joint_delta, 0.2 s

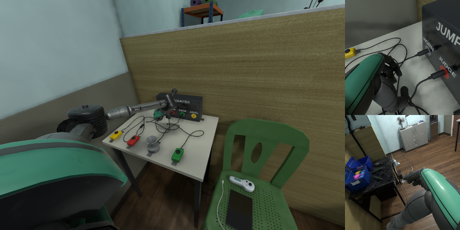R joints 66 112 -20 130 61 -100 137, 382 -500 454, 78 -22 -59, -25 -97 4, 96, tips 15 -12 123, 21 106 124, 4 106 125, -13 107 122, -28 104 102. L joints 74 69 -76 84 40 -84 134, 549 559 62, 38 10 -92, 29 -96 1, 13, tips 17 -27 107, 17 -67 108, 6 -43 74, -10 -40 65, -21 -40 59. Torso joints 228. Base. Head 42 27. Camera 132 61 499, 59 60 -54, 66 -74 -10

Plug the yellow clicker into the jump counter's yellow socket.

L461586502562496549536501t500500500i500500500m500499499r500500500l500500500 B500500500
